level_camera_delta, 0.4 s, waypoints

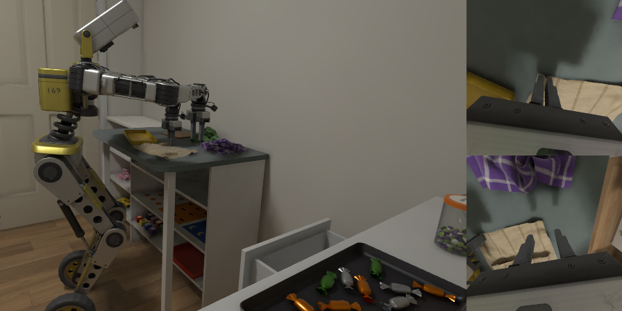R -147 261 1435, 0 100 0, 75 0 -67, 41. L -289 329 1564, 0 100 0, 70 0 -72, 5. Base. Camera 1142, 2 23 97, 100 -7 0

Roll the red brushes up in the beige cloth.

R495515510 L500502500495500495502 B500500499
